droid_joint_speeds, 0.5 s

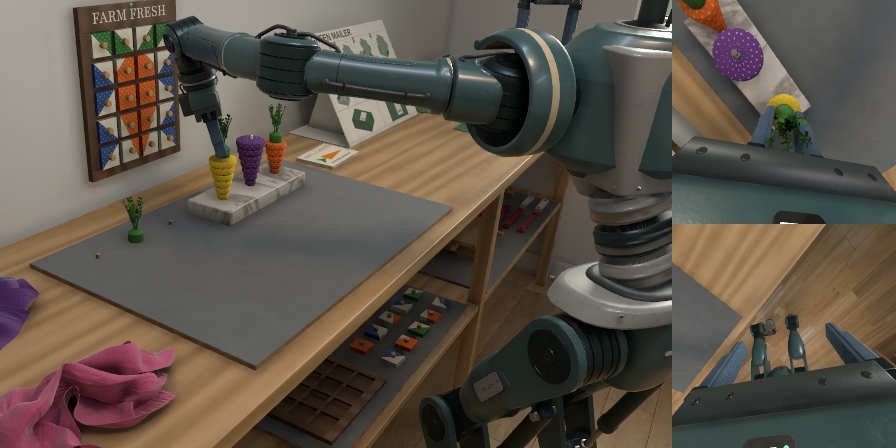R joints 129 35 -100 101 -56 97 -115, 396 -130 1143, 0 0 -100, 0 -100 0, 110. L joints 99 67 -103 56 -70 94 -114, 466 529 942, -6 -27 -96, -97 23 0, 26. Torso joints 362. Base. Camera -727 862 1366, 82 -40 -42, -41 -91 6

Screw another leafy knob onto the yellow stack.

[0.00, 0.00, 0.00, 0.00, 0.00, 0.00, 0.00, 0.00, -0.05, -0.25, 0.02, -0.20, -0.26, 0.25, -1.49, 1.00, 0.000, 0.000, 0.000, 0.000]
